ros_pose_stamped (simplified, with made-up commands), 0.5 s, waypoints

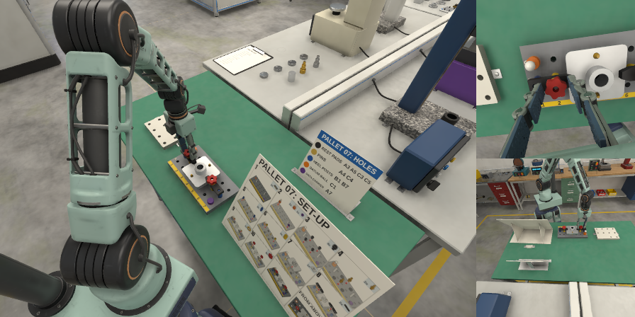R 464 197 955, 1 0 -100, -28 -96 0, 45. Base. Camera 11 -274 1655, 56 31 -77, 47 -88 -2
pose: {position: {x: 0.4641, y: 0.1975, z: 0.9553}, orientation: {x: -0.990, y: 0.142, z: -0.003, w: 0.000}}
gripper: {position: 0.0454}
base: {forward: 0.0000, left: 0.0000, turn_left: 0.000}

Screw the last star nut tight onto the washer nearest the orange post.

pose: {position: {x: 0.4642, y: 0.1976, z: 0.9552}, orientation: {x: -0.925, y: -0.379, z: 0.000, w: 0.001}}
base: {forward: 0.0001, left: 0.0002, turn_left: 0.000}
